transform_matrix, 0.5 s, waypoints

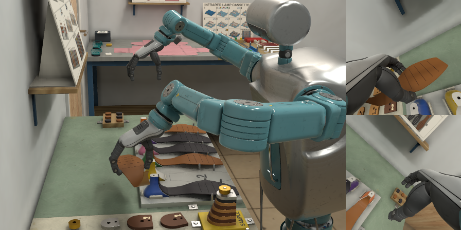R 505 -382 206, 0 0 -100, 100 1 0, 81, tips 15 -1 124, 24 95 125, 6 95 125. L 570 140 96, 5 -14 -99, -96 -27 -2, 63, tips 15 -8 124, 24 -88 125, 6 -84 125. Base. Camera 597 1209 602, -12 -94 -32, -99 12 2
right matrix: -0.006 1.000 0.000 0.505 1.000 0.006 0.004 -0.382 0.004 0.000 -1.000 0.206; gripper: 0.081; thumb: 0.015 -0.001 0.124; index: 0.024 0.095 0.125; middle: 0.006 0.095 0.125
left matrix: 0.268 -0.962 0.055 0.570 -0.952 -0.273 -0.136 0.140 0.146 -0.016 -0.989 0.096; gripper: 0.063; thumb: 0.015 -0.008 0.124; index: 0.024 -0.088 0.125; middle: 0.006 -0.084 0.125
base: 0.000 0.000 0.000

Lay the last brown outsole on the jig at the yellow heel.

right matrix: -0.006 1.000 0.001 0.505 1.000 0.006 0.003 -0.382 0.003 0.001 -1.000 0.207; index: 0.024 0.094 0.125
left matrix: -0.444 -0.894 -0.063 0.467 -0.884 0.449 -0.132 0.086 0.146 -0.003 -0.989 0.097; gripper: 0.048; thumb: 0.015 -0.015 0.124; index: 0.023 -0.086 0.125; middle: 0.006 -0.082 0.125
